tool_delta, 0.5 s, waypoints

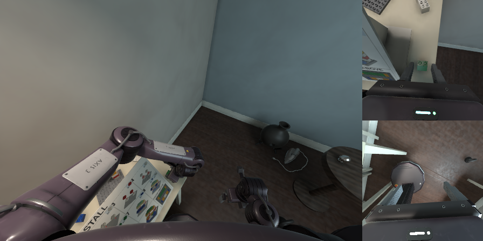R 247 688 114, 0 100 0, 100 0 2, 110. L -66 752 265, -44 86 23, 47 0 88, 45. Base. Camera 804, 0 75 66, 100 0 0

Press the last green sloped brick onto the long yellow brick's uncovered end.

R500500500 L496499508 B500500500
